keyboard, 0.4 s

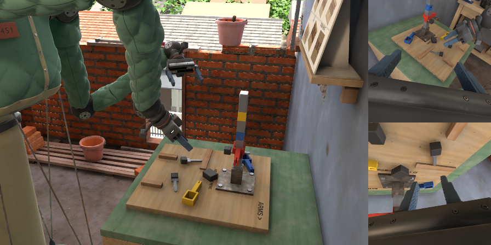R 12 540 1001, 60 77 20, -31 0 95, 45. L 16 401 1282, 30 41 -86, -95 1 -32, 110. Camera 652, 0 42 91, 100 -1 0

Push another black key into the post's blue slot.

R> a20 f26 w18 e5 L> w1
